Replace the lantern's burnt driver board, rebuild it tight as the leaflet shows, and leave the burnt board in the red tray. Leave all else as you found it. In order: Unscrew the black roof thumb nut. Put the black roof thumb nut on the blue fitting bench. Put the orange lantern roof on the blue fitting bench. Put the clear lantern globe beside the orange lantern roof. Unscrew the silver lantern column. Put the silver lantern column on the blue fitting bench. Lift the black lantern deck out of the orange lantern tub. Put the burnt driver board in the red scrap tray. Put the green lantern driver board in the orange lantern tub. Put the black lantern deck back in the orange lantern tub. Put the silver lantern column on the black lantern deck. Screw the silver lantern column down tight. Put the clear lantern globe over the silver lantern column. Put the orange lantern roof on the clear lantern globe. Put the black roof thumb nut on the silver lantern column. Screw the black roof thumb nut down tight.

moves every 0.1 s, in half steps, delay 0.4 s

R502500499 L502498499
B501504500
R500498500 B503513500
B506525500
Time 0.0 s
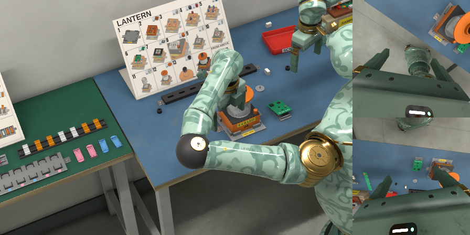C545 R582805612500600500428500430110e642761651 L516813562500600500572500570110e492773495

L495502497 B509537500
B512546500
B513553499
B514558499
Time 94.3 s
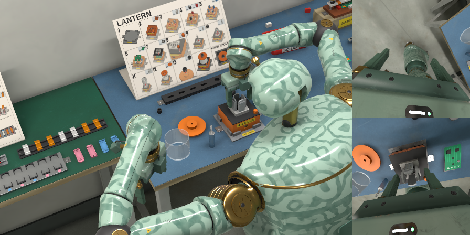C545 R529845608500600500591500542065e599792629 L461813501500600500546500589110e446777432

R497510500
R496520501
R497522500
R500518500
R502510499
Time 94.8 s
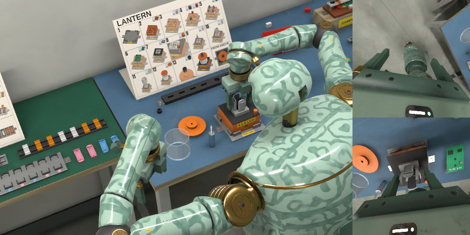C545 R529846608500600500591500542065e599793629 L461813501500600500546500589110e446777432

R502504499500500500482
hold
hold
hold
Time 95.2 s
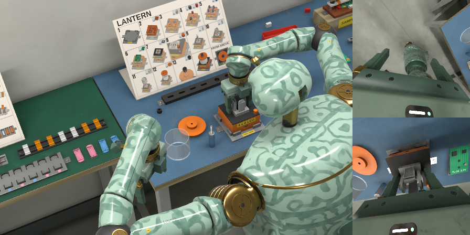C545 R529850608500600500591500542065e598796629 L461813501500600500546500589110e446777432

R500496500500498500495
R500476500
R500454500
R502440499
R504434499
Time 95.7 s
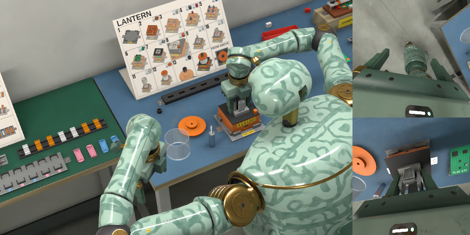C545 R529851608500600500591500542051e598795629 L461813501500600500546500589110e446777432

R514438507
R530452513
R559476525
R584500539
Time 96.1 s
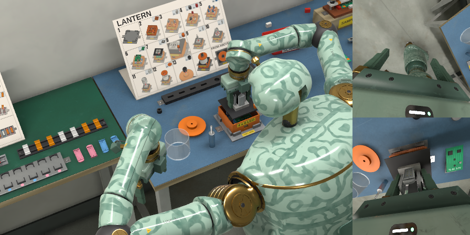C545 R529842608500600500591500543051e598791629 L461813501500600500546500589110e446777432

R599516547
R607520550
R610520550
R608522552
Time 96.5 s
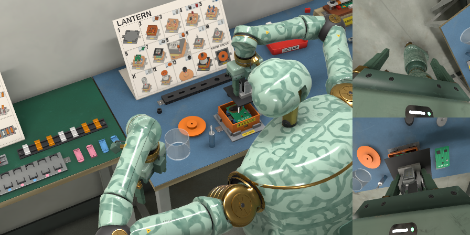C545 R536832612500600500591500543051e606786629 L461813501500600500546500589110e446777432

R606526551
R604532550
R603542548
R597552545
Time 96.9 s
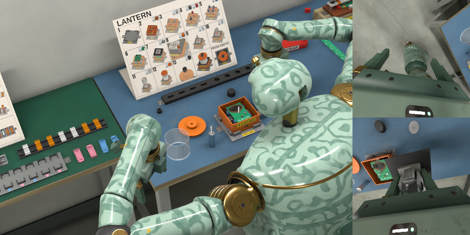C545 R559836622500600500590500543051e631790623 L461813501500600500546500589110e446777432

R581566538
R560576530
R534568518
R514552507501502502500
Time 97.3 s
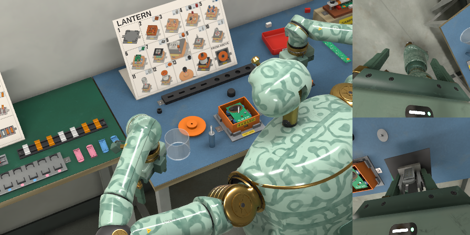C545 R582844633500600499590500543051e651794611 L461813501500600500546500589110e446777432

R503532500
R500516500500500500500
R500506500
hold
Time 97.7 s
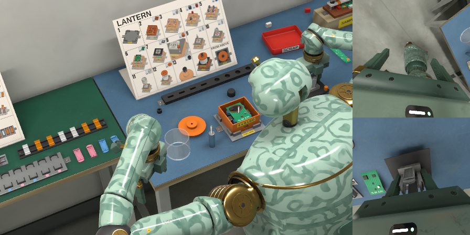C545 R595860640501600499591500542051e658796604 L461813501500600500546500589110e446777432

hold
R500502500
R500502500500500500517
hold
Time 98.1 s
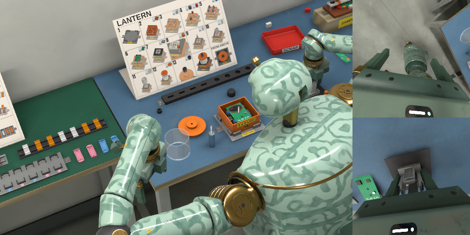C545 R596863640501600500591499542051e658796605 L461813501500600500546500589110e446777432

R500500500
hold
R500494500
R500478500
R502458499
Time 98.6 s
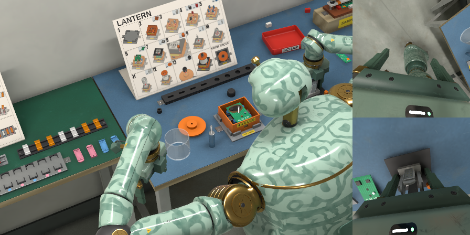C545 R596863640501600500591499542068e658797605 L461813501500600500546500589110e446777432

R502442499
R502434499
R502434499
R499434498
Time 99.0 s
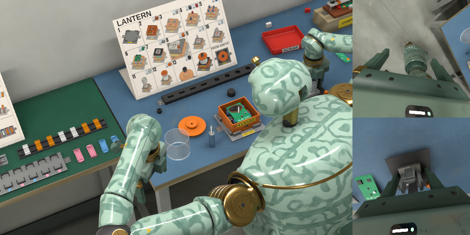C545 R595861640501600500591499542068e658796604 L461813501500600500546500589110e446777432

R490436495
R477442488
R451464477
R425486462
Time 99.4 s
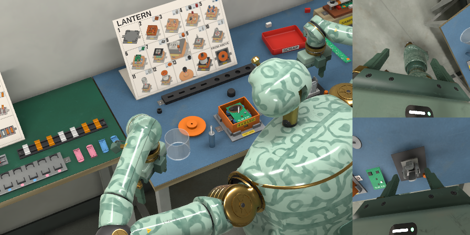C545 R596848640500600500591500542068e659795604 L461813501500600500546500589110e446777432

R408500455
R399504450e428488554
R393506447e417484554
R394506449
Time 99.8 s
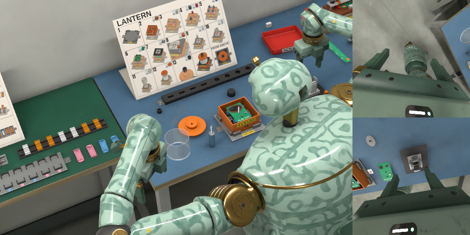C545 R587836636500600500591500542068e652794610 L461813501500600500546500589110e446777432

R393508447
R393508447
R393508447
R396512450
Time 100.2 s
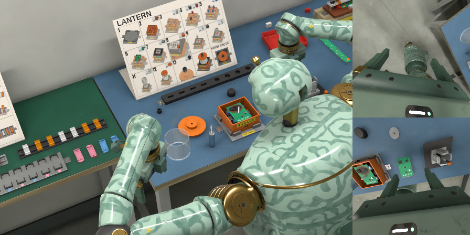C545 R568836627501600500591499542068e639792619 L461813501500600500546500589110e446777432

R414528458
R437546470
R464552483
R486548493
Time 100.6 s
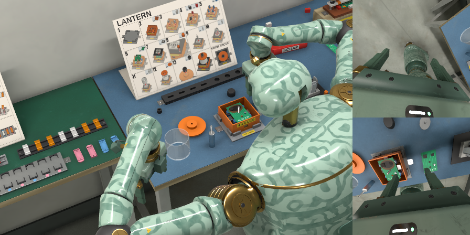C545 R541839614501600500591499542068e608792629 L461813501500600500546500589110e446777432

R497528500
hold
hold
hold
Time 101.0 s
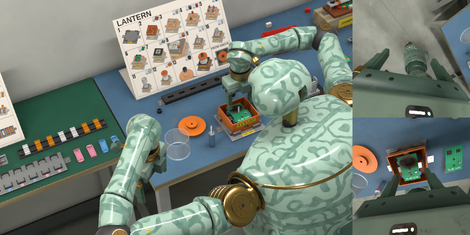C545 R529848608501600500591499542068e598797629 L461813501500600500546500589110e446777432

R500510500
R500520500
R500522500
R500520500
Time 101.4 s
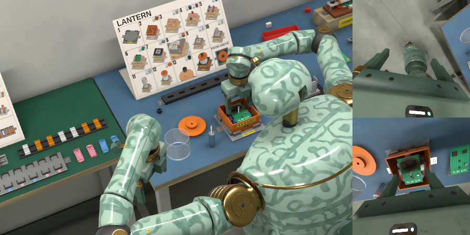C545 R529850608500600500591500542068e598798629 L461813501500600500546500589110e446777432

R500510500
hold
R502500499
R502500499500500500484
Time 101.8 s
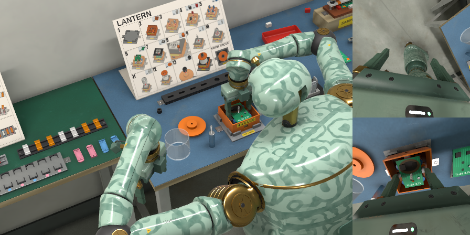C545 R529855608500600500591500542068e598800629 L461813501500600500546500589110e446777432

hold
hold
hold
R500490500
R500472500500500500496
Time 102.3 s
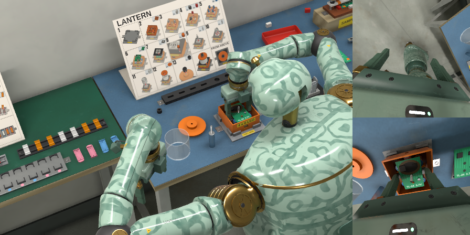C545 R529856608500600500591500542055e598801629 L461813501500600500546500589110e446777432

R502454499
R502444499
R502446499
R500454500
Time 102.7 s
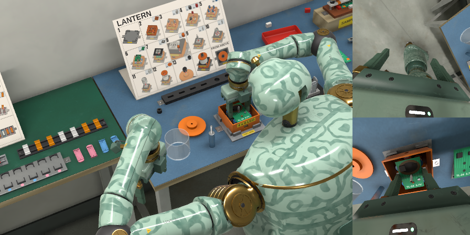C545 R529855608500600500591500542055e598800629 L461813501500600500546500589110e446777432

R500468500
R502484499
hold
hold
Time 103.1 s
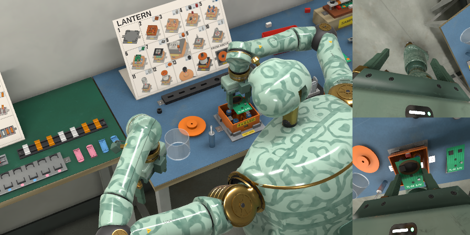C545 R529844608500600500591500542055e598795629 L461813501500600500546500589110e446777432

hold
B501500500
B504498500
B507496500
B511494500
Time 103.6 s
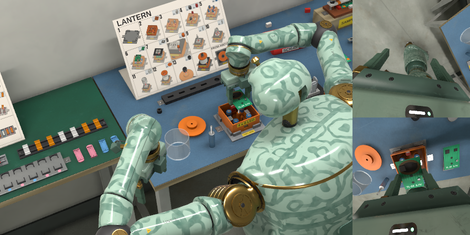C545 R529840608500600500591500542055e598792629 L461813501500600500546500589110e446777432

B515492500
B518491500
B520490500
B522488500
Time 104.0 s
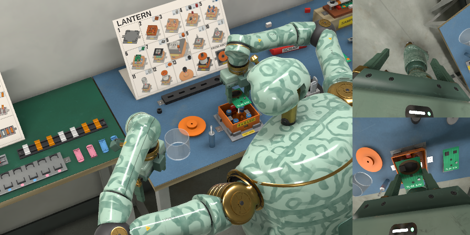C545 R528840611500600500591500542055e597792633 L460813504500600500546500589110e445777436

B524487500
B524488500
B523488500
B522488500
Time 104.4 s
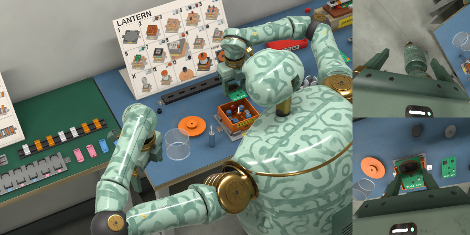C545 R525840621500600500591500542055e594792642 L457813514500600500546500589110e442777445

B520489500
B518491500
B515492500
B512494500
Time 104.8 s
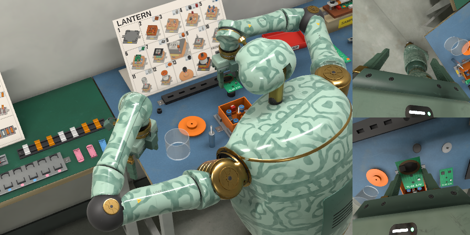C545 R522840631500600500591500542055e592792651 L454813524500600500546500589110e440777454

R502498499 B508496500
B504498500
hold
hold
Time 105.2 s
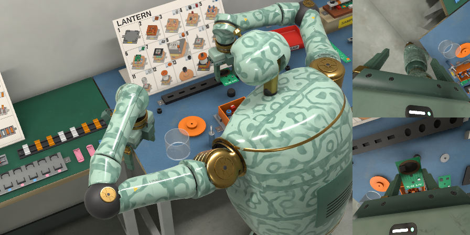C545 R520840639500600500591500542055e589792661 L452813532500600500546500589110e437777464

hold
R520502511
R546504526500502500500
R575506541500504500500
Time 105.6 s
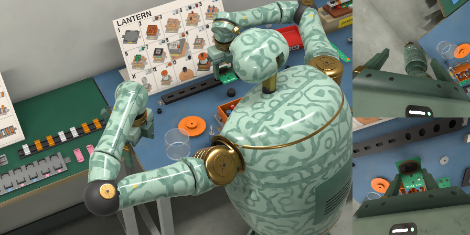C545 R519840640500600500591500542055e589792662 L451813533500600500546500589110e437777465

R593508552500504500500
R604510558500504500500
R605512560499506498500
R608512560500506497500
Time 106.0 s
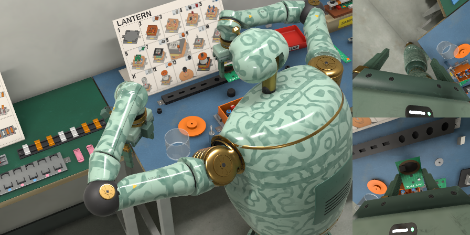C545 R529841646500600500591500541055e600793661 L451813533500600500546500589110e437777465

R605512560502504499500
R600510569502504499500
R589510579502506499500
R570512593500506500500
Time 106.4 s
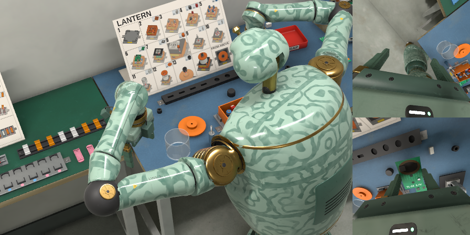C545 R552843659500600499593500537055e624794654 L452813533500600500546500589110e437777464

R551512607500506500500
R537518616502504499500
R530522617502504499500
R527528614502504499500
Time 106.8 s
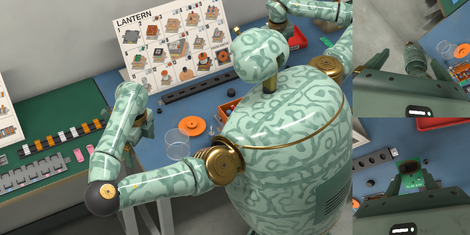C545 R570846674500600499594500534055e637795647 L452813533500600500546500589110e437777464

R526534607504504499500
R520528584504504499500e457500521
R513518558
R505508530503502500500
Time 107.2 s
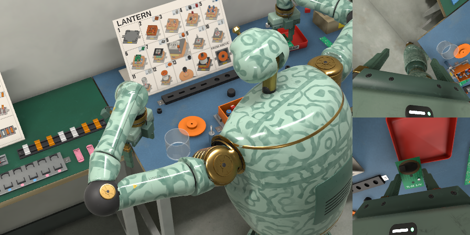C545 R578850698500600498595501531055e633796649 L452813533500600500546500589110e437777464

hold
hold
hold
hold
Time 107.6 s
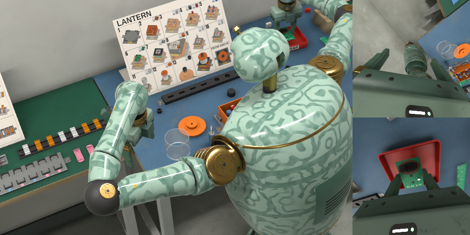C545 R583856714500600499596500528055e624797655 L452813533500600500546500589110e437776464

hold
hold
R498498501
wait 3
R503516500
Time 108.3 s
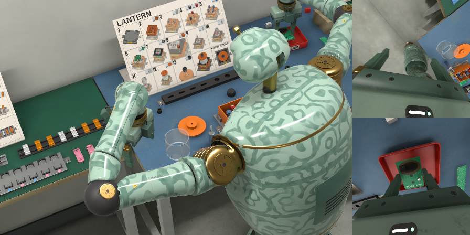C545 R582856715500600500596500528055e623797655 L452813533500600500546500589110e437777464

R506534500
R503540500
R500536500
R500524500
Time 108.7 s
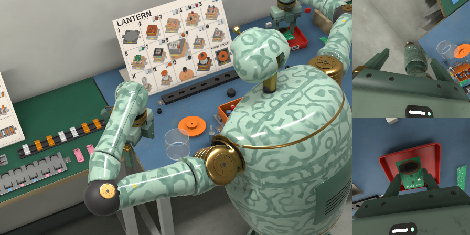C545 R582857715501600500596499528055e623797655 L452813533500600500546500589110e437776464

R502510499
R502502499
hold
hold
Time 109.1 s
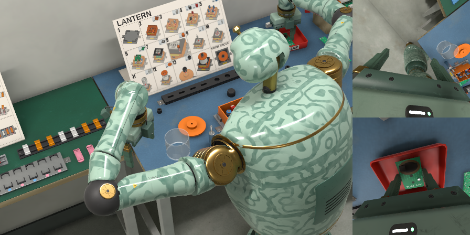C545 R583865715501600500596500528055e622799655 L452813533500600500546500589110e437777464

R500498500
hold
R500496500
R500496497500500500513
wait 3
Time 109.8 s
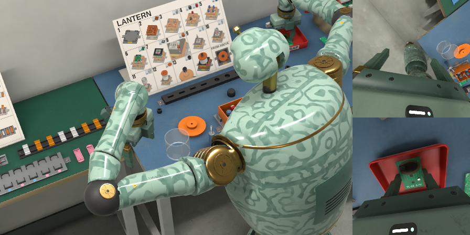C545 R583865715501600500596500528055e622800655 L452813533500600500546500589110e437777464

R500496500
R500476500
R502454499
R500440494
